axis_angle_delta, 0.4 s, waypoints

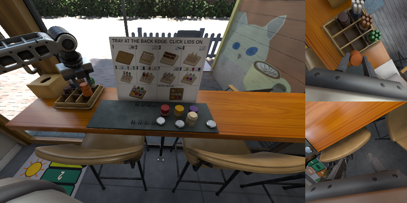R 421 -416 184, 0 0 -100, 0 -100 0, 70. L 438 459 113, 13 22 -97, 86 -50 0, 38. Base. Head 17 43. Camera 119 25 412, 70 22 -68, 29 -96 0

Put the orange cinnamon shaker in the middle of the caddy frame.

right position: 0.0 0.0 0.0
left position: 1.4 7.6 -0.5; rotation: 0.84 -0.54 0.06 0.4; gripper: 0.0
base: 0.0 0.0 0.0
head: -0.1 0.0
